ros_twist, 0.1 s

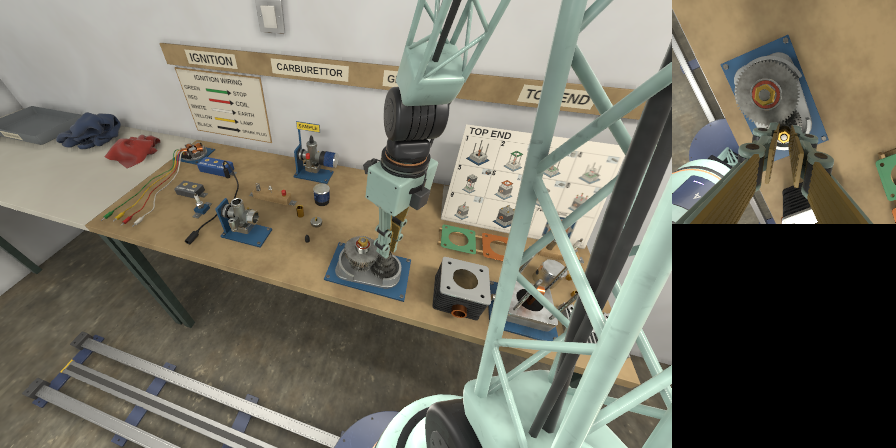R 465 -69 122, 0 0 -100, 42 -91 0, 16. Base. Camera 58 187 669, 67 -20 -71, -29 -96 0

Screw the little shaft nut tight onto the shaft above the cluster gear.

twist: {linear: {x: 0.000, y: 0.000, z: 0.000}, angular: {x: 0.00, y: 0.00, z: -1.53}}
gripper: {position: 0.000}
cmd_vel: {linear: {x: 0.000, y: 0.000}, angular: {z: 0.00}}
